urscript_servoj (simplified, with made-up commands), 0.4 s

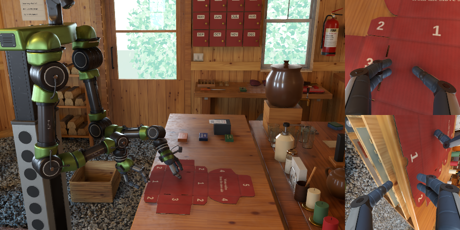R joints -45 -14 113 -3 -97 55, 390 -34 832, 68 -13 -72, 71 -14 69, 50, tips 0 -29 146, 12 38 147, -12 38 147. L joints -19 2 99 19 -65 100, 567 70 844, 48 20 -85, 12 -98 -17, 43, tips 0 29 144, 12 -30 147, -12 -30 147. Torso joints 654. Base. Camera 716 -1502 1650, -11 95 -30, 99 11 -1
right: servoj([-0.7800, -0.2405, 1.9766, -0.0544, -1.6938, 0.9648])
right: rq_move(153)
right: set_thumb([0.000, -0.029, 0.146])
right: set_index([0.012, 0.038, 0.147])
right: set_middle([-0.012, 0.038, 0.147])
left: servoj([-0.3334, 0.0298, 1.7200, 0.3401, -1.1274, 1.7464])
left: rq_move(169)
left: set_thumb([0.000, 0.029, 0.144])
left: set_index([0.012, -0.030, 0.147])
left: set_middle([-0.012, -0.030, 0.147])
set_torso([0.654])
set_base([0.000, 0.000, 0.0000])

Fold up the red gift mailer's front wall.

right: servoj([-0.7778, -0.2375, 1.9760, -0.0537, -1.6969, 0.9627])
right: rq_move(195)
right: set_thumb([0.000, -0.029, 0.145])
right: set_index([0.012, 0.031, 0.147])
right: set_middle([-0.012, 0.031, 0.147])
left: servoj([-0.3366, 0.0347, 1.6846, 0.3188, -1.1294, 1.7486])
left: rq_move(150)
left: set_thumb([0.000, 0.039, 0.147])
left: set_index([0.012, -0.031, 0.147])
left: set_middle([-0.012, -0.031, 0.147])
set_torso([0.653])
set_base([0.000, 0.000, 0.0001])
